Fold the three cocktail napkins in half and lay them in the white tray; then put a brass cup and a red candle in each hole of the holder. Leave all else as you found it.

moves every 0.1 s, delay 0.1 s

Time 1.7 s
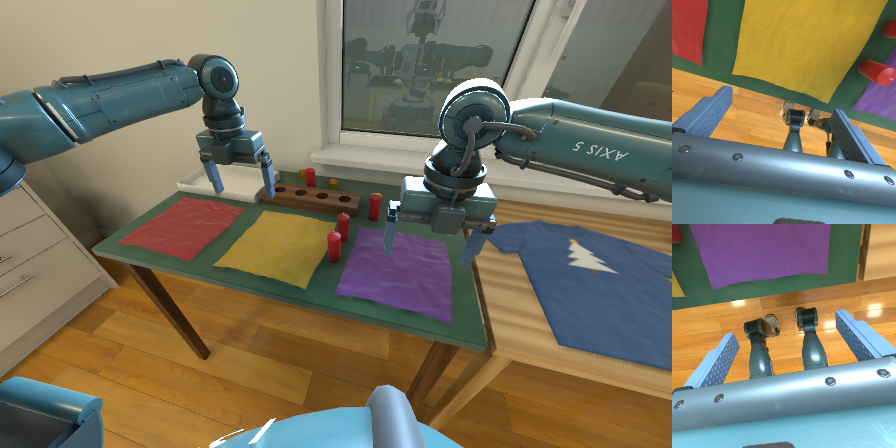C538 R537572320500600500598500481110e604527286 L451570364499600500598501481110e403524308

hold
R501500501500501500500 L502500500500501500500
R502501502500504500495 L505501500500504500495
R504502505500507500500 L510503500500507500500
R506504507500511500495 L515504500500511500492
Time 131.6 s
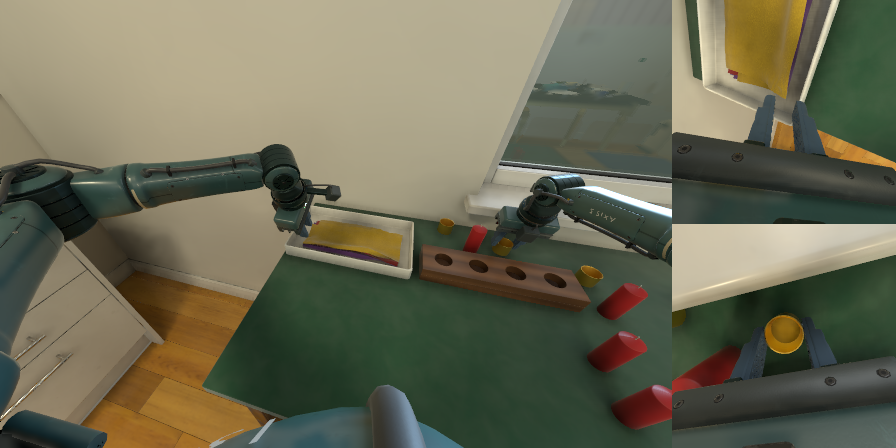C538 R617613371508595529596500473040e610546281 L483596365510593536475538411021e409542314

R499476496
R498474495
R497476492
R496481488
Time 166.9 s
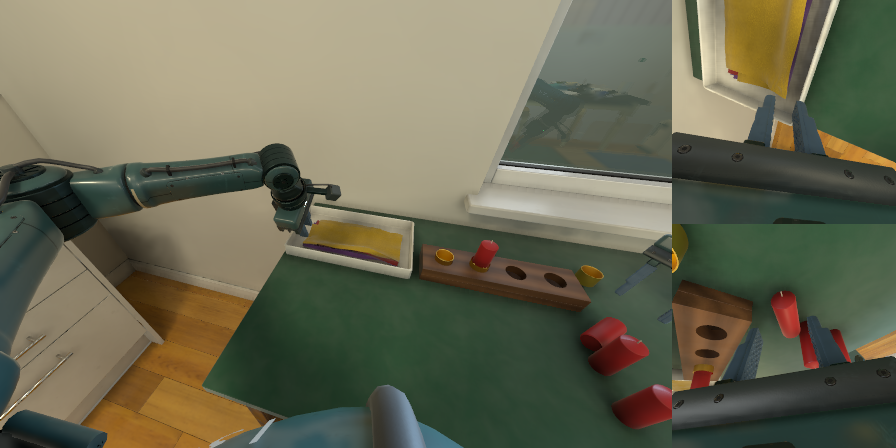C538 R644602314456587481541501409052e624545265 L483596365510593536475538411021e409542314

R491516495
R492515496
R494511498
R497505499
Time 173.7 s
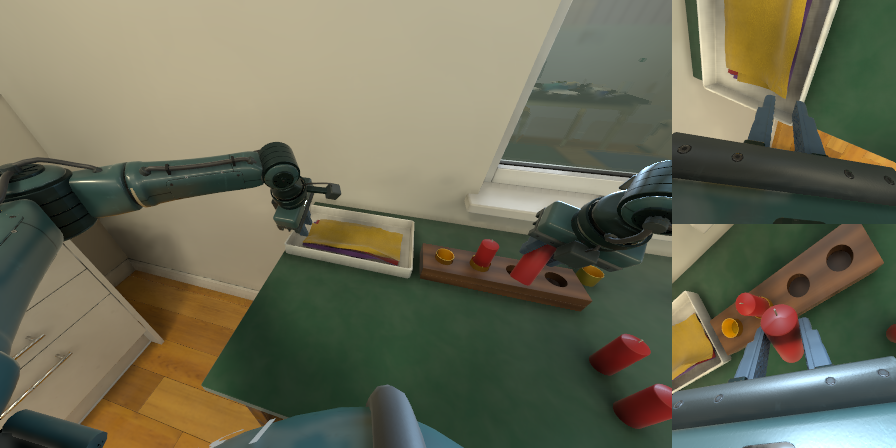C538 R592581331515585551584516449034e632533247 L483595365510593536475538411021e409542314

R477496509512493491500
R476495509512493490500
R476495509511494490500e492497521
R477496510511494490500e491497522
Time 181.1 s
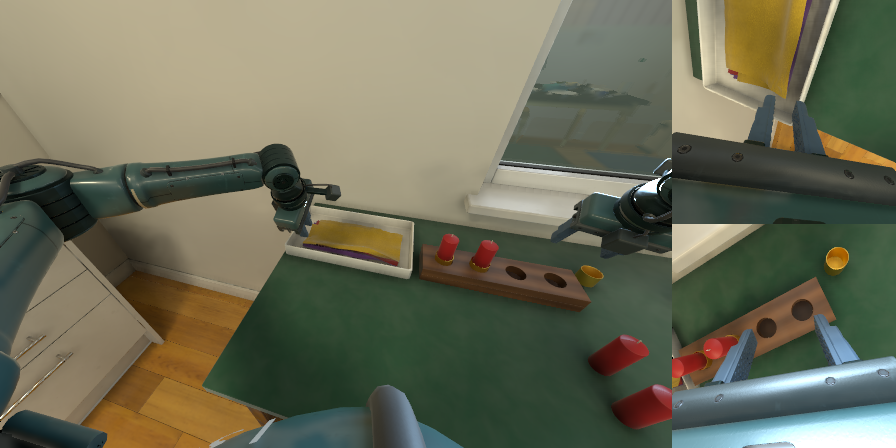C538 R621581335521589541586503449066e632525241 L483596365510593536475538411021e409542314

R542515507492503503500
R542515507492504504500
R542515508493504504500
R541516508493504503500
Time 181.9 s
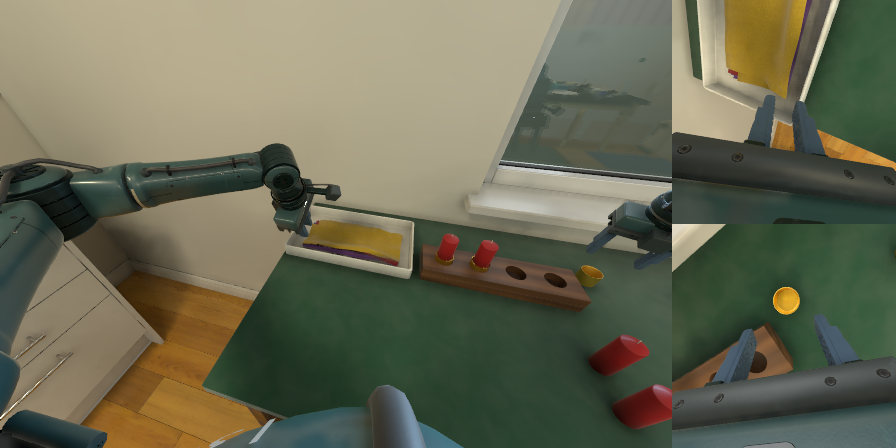C538 R651596341516596522581500442066e629530254 L483596365510593536475538411021e409542314

R505524506
R503516504e497505507
R501508502e498500505
hold
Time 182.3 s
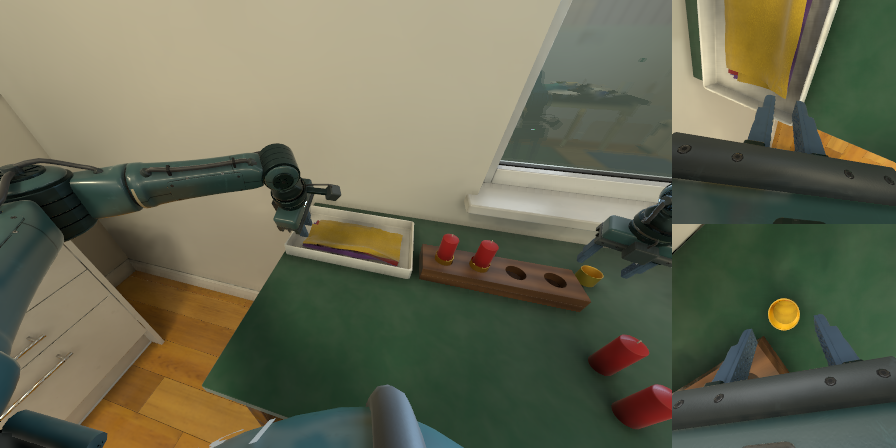C538 R653605343516596522581500441066e627534260 L483596365510593536475538411021e409542314

hold
hold
R501500500500500500497
R501502501
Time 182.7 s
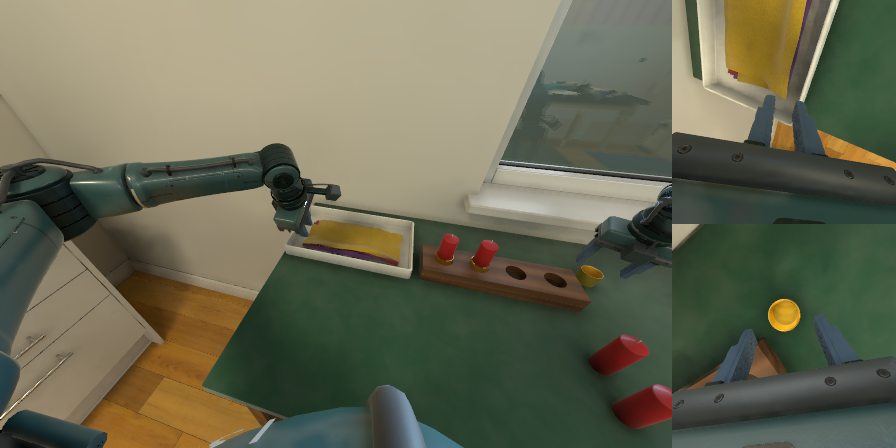C538 R653605343516596522581500441063e627533260 L483596365510593536475538411021e409542314

R501505501500500500494
R501506501
R502506501
R502505502
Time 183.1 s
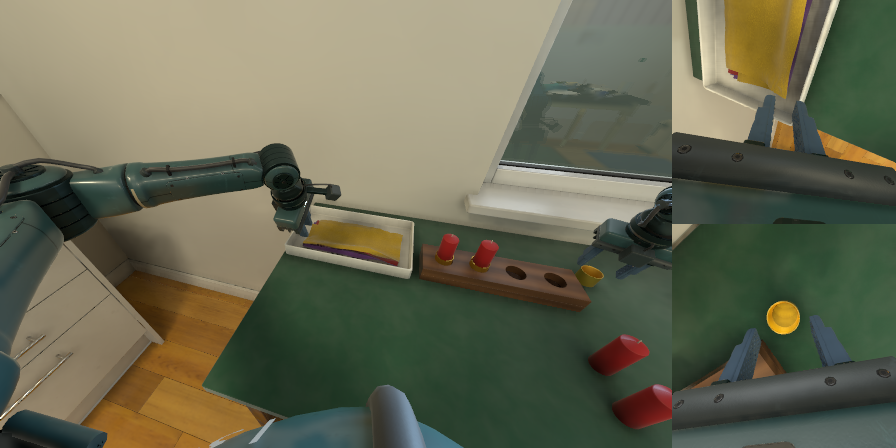C538 R653607343516596522581500441057e626535261 L483596365510593536475538411021e409542314

R502505502
R501505502
R501506501500500500497
R501506501
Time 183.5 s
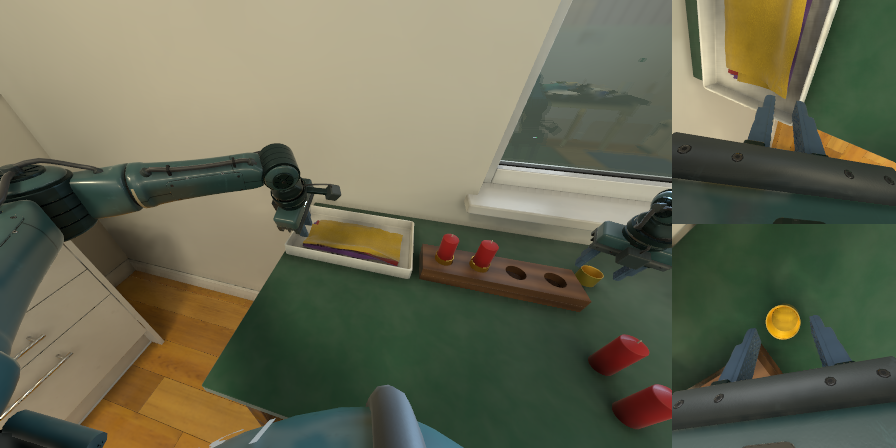C538 R654609344516596522581500441054e626536262 L483596365510593536475538411021e409542314

R501506501
R501506502
R502506502
R502505502
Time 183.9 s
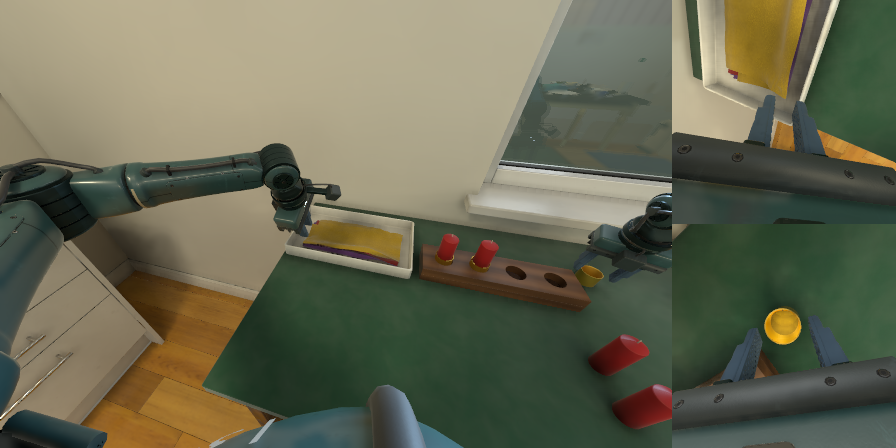C538 R655612345516596522581500441054e625537263 L483596365510593536475538411021e409542314

R501505502
R501506501
R501505501
hold
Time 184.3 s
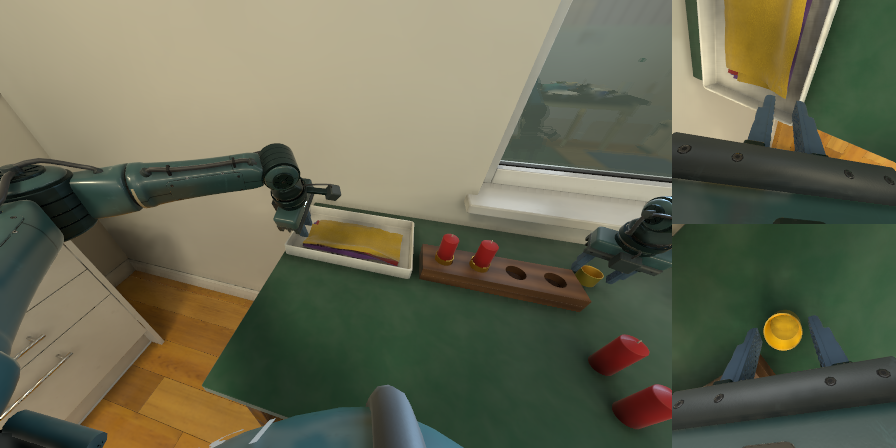C538 R655614345516596522581500441054e625538264 L483596365510593536475538411021e409542314

hold
hold
R500500500500500500492
hold
hold
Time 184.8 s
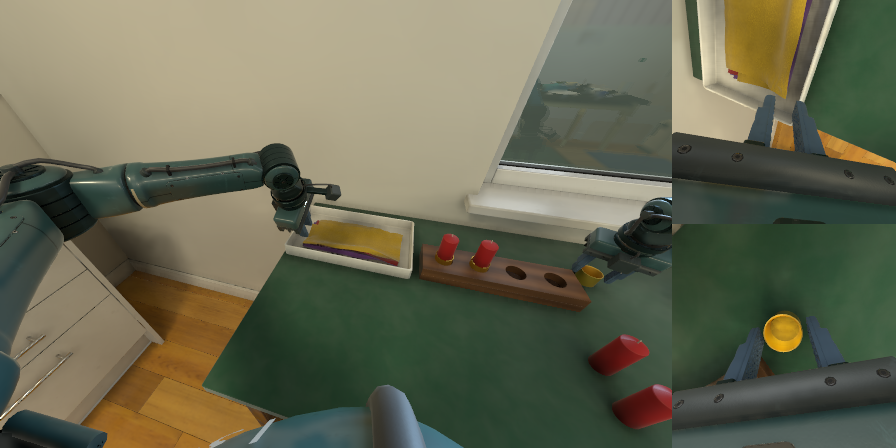C538 R655614345516596522581500441046e624539265 L483596365510593536475538411021e409542314

hold
R500500500500500500492
hold
R500500500500500500492
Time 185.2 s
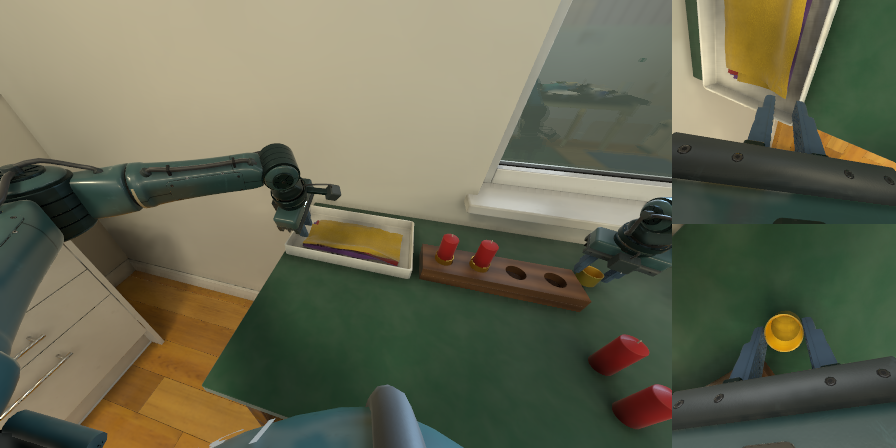C538 R655614345516596522581500441041e624539265 L483596365510593536475538411021e409542314

hold
R500500500500500500492
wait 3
R500495500
R500489500
R500480500
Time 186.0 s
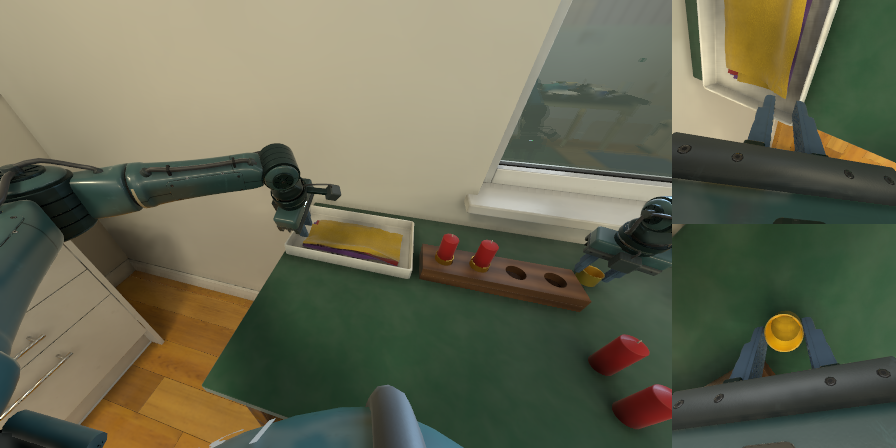C538 R655612345516596522581500441040e625538264 L483596365510593536475538411021e409542314

R499474500
R497468500
R493467500500499500500
R484473500500495500500
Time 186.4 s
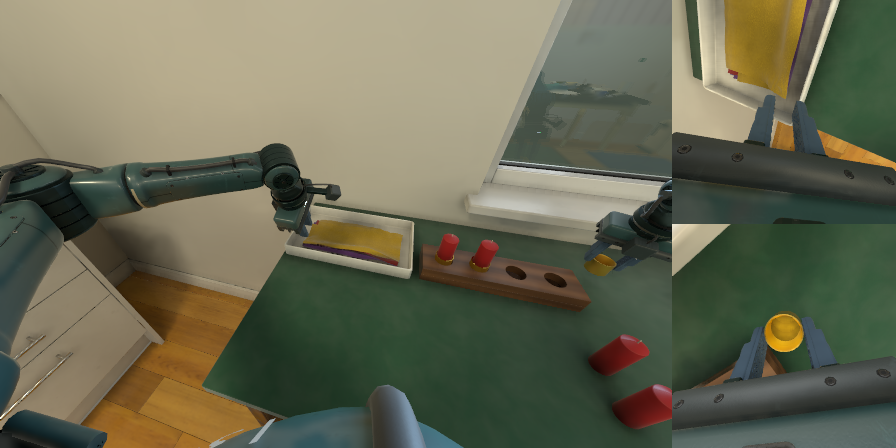C538 R654602345516596522581500441040e625534262 L483596365510593536475538411021e409542314

R475483499500491500500
R467492498500489500500
R461498498500487500500e503492492
R458501498500487500500
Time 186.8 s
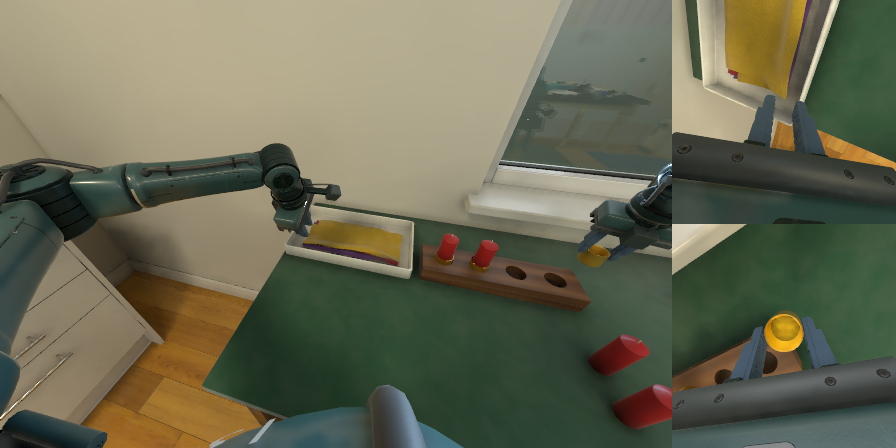C538 R641596345513596524589499454040e627529258 L483596365510593536475538411021e409542314

R457501498500487500500
R458501498500487500500
R458501498500487501500
R458501498500487501500
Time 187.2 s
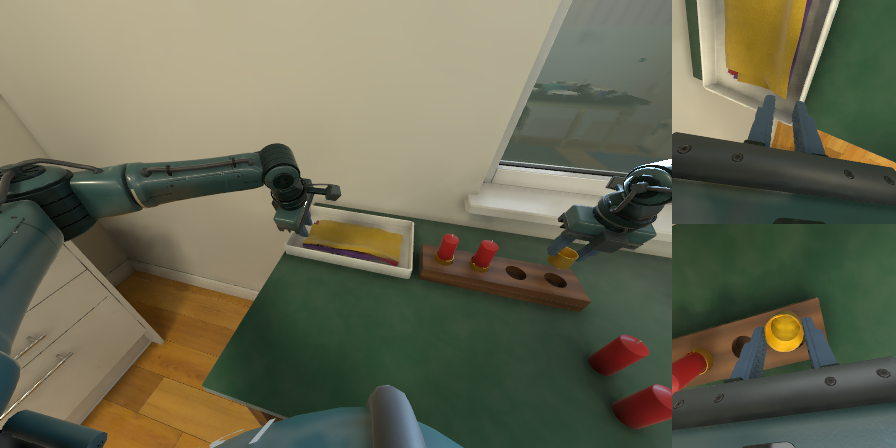C538 R625596344509596526595499470040e628528256 L483596365510593536475538411021e409542314

R460502498500487500500
R467507499500490500500
R476512501500494500500
R485514501
